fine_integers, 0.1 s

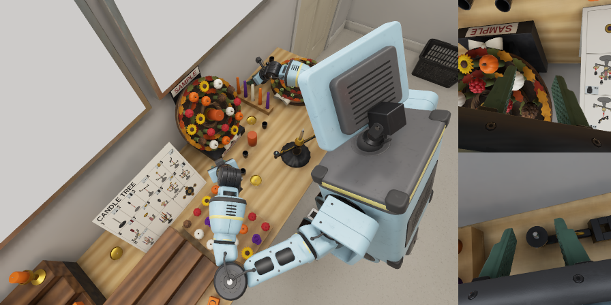R 797 -341 46, 71 1 -71, 0 -100 -1, 48. L 532 253 203, 58 -27 -77, 42 91 0, 45. Base. Camera 166 492 1113, 36 -30 -88, -78 -62 -11
79692,-34101,4566,-28933,92,-11996,4804,53230,25293,20347,5342,23995,-1894,4487,0,0,0

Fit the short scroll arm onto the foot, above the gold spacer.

79692,-34102,4563,-28941,102,-11993,804,53228,25296,20340,5341,23995,-1894,4487,-8,0,0
